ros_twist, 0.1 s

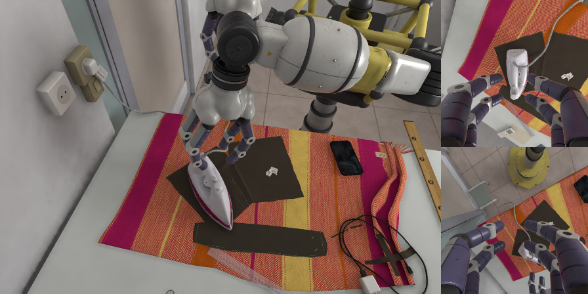R 487 -298 313, 0 0 -100, 19 98 0, 50, tips 29 -38 234, 29 38 235, -29 38 235, -29 -38 235. L 765 -217 199, 15 -10 -98, -76 63 -18, 60, tips 29 43 235, 29 -43 235, -29 -43 234, -29 43 235. Camera 1212 34 837, -57 -29 -77, -46 89 0

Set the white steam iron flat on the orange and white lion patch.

right_twist: {linear: {x: -0.001, y: -0.001, z: 0.000}, angular: {x: 0.00, y: 0.00, z: 0.00}}
right_gripper: {position: 0.049}
right_thumb: {thumb_x: 0.000, thumb_y: 0.000, thumb_z: 0.000}
right_index: {index_x: 0.000, index_y: 0.000, index_z: 0.000}
right_middle: {middle_x: 0.000, middle_y: 0.000, middle_z: 0.000}
right_ring: {ring_x: 0.000, ring_y: 0.000, ring_z: 0.000}
left_twist: {linear: {x: -0.015, y: 0.006, z: 0.088}, angular: {x: 0.00, y: 0.00, z: 0.00}}
left_gripper: {position: 0.060}
left_thumb: {thumb_x: 0.000, thumb_y: 0.000, thumb_z: 0.000}
left_index: {index_x: 0.000, index_y: 0.000, index_z: 0.000}
left_middle: {middle_x: 0.000, middle_y: 0.000, middle_z: 0.000}
left_ring: {ring_x: 0.000, ring_y: 0.000, ring_z: 0.000}
